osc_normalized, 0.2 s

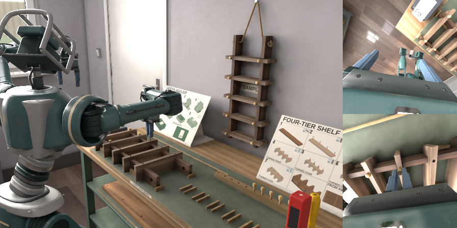R 507 -169 120, 0 0 -100, -40 -92 0, 12. L 408 254 356, 0 0 -100, 0 -100 0, 110. Base. Camera -692 -939 643, 84 46 -28, 48 -88 0

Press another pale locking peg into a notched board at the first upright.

[0.000, 0.000, -0.100, 0.000, 0.000, 0.000, 0.99, 0.000, 0.000, 0.000, 0.000, 0.000, 0.000, -1.00, 0.000, 0.000, 0.000]
